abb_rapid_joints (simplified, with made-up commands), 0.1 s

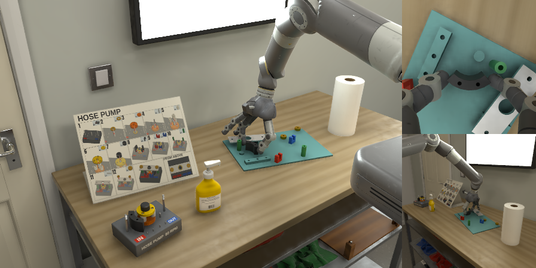R joints -13 67 -27 74 31 68 -66, 698 33 872, -7 27 -96, 97 25 0, 57, tips 0 -41 176, 30 115 164, 0 39 178, -30 111 168. Torso joints 876. Base. Camera -308 716 1535, 80 -38 -46, -44 -90 -1
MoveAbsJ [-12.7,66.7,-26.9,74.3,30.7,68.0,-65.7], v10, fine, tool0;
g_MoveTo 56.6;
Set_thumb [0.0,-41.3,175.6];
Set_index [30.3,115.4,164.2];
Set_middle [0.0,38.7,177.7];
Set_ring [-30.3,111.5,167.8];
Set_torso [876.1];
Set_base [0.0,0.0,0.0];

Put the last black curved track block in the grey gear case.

MoveAbsJ [-13.8,64.2,-28.6,75.6,29.8,70.3,-66.1], v150, fine, tool0;
g_MoveTo 41.6;
Set_thumb [0.0,-15.9,168.8];
Set_index [30.3,107.3,169.2];
Set_middle [0.0,2.7,165.8];
Set_ring [-30.3,109.5,169.9];
